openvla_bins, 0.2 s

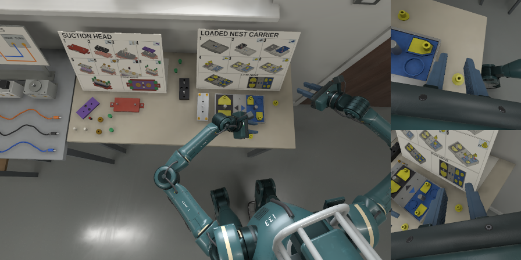R 440 -171 939, -53 -45 72, 75 -65 14, 30. L 266 -9 1036, 78 11 61, 2 98 -21, 28. Base. Camera 1095, 0 -21 -98

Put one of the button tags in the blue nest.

128 128 128 128 128 128 69 122 142 141 128 125 111 65 128 128 128
